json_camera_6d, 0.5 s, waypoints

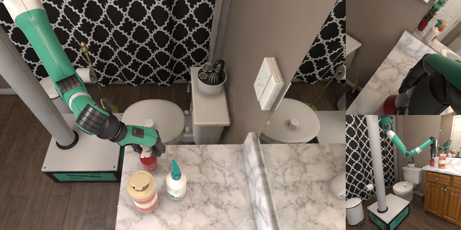R -94 125 873, 1 57 82, 100 -1 0, 27, tips 22 34 153, 29 81 155, 6 82 154. Camera 1806, -1 -57 -82
{"arm": {"position": [-0.094, 0.125, 0.873], "rotation": [-0.013, -0.823, 0.568, 1.000, -0.015, 0.002], "gripper": 0.027, "thumb": [0.022, 0.034, 0.153], "index": [0.029, 0.081, 0.155], "middle": [0.006, 0.082, 0.154]}}

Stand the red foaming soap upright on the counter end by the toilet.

{"arm": {"position": [-0.093, 0.135, 0.886], "rotation": [-0.011, -0.818, 0.575, 1.000, -0.014, -0.001], "gripper": 0.013, "thumb": [0.026, 0.071, 0.139], "index": [0.029, 0.055, 0.145], "middle": [0.007, 0.070, 0.149]}}
